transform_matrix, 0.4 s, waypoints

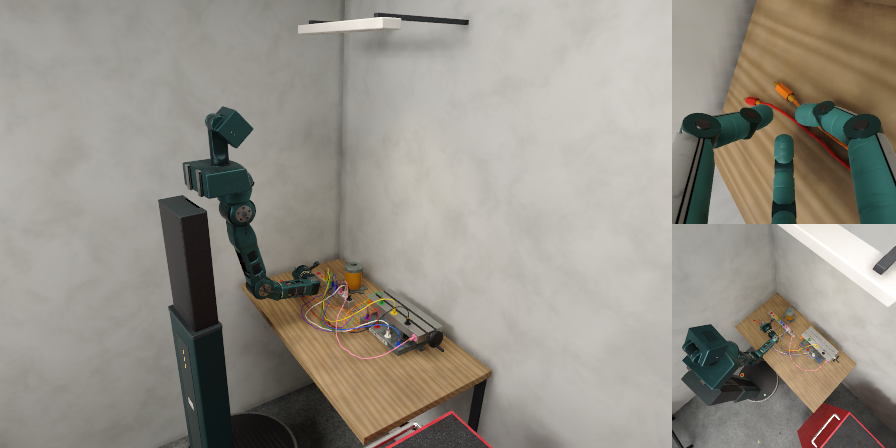R 465 198 904, 23 74 -64, -19 -61 -77, 24, tips 0 -20 152, 18 10 153, -17 10 153. Base. Camera -559 -1320 1940, 59 71 -37, 77 -64 2
matrix: 0.955 -0.190 0.227 0.465 -0.296 -0.609 0.736 0.198 -0.002 -0.770 -0.638 0.904; gripper: 0.024; thumb: 0.000 -0.020 0.152; index: 0.018 0.010 0.153; middle: -0.017 0.010 0.153
base: 0.000 0.000 0.000

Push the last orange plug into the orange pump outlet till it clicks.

matrix: 0.971 -0.155 0.184 0.480 -0.241 -0.618 0.748 0.235 -0.002 -0.771 -0.637 0.886; index: 0.018 0.011 0.153; middle: -0.018 0.010 0.153
